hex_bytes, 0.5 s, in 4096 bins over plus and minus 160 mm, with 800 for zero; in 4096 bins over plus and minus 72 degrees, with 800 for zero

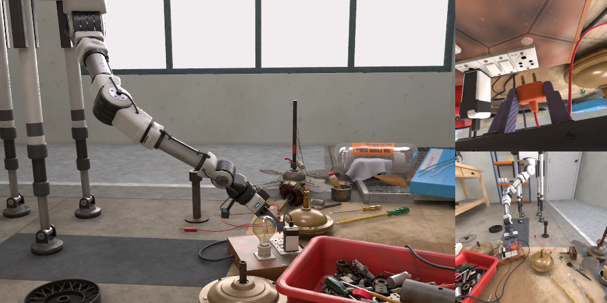R 137 515 1407, 69 71 15, -22 1 97, 35. Camera 627, 0 21 98, 100 2 0

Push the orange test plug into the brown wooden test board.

8477EB8C780480A811C59
